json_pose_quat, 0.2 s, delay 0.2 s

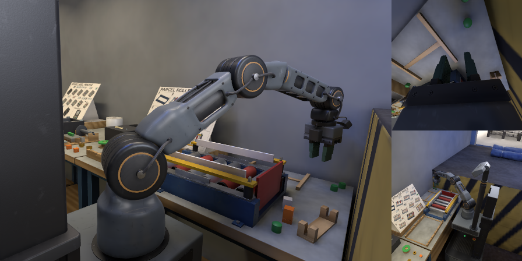R 611 -260 118, 11 -3 -99, -39 -92 -1, 32. Base. Camera -223 -362 299, 79 59 -17, 60 -80 6
{"arm": {"position": [0.611, -0.260, 0.118], "rotation": [0.005, 0.979, -0.197, 0.058], "gripper": 0.032}, "base": [0.000, 0.000, 0.000]}

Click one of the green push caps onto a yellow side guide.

{"arm": {"position": [0.633, -0.299, 0.059], "rotation": [0.024, 0.925, -0.374, 0.067]}}
